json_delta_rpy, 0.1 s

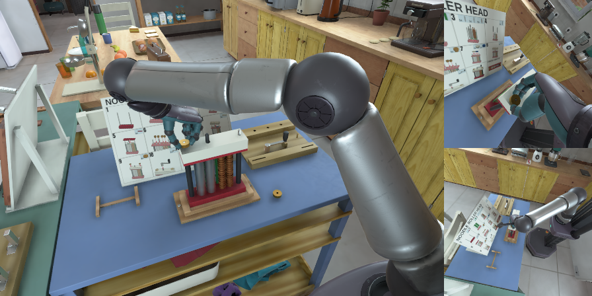R 534 280 245, 0 1 -100, 36 -93 -1, 20, tips 15 29 124, 24 64 125, 7 63 124, -10 42 56, -22 42 51. Base. Camera -16 361 645, 75 -25 -61, -34 -94 -3

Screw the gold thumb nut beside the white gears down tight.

{"arm": {"grip": 0.06}}
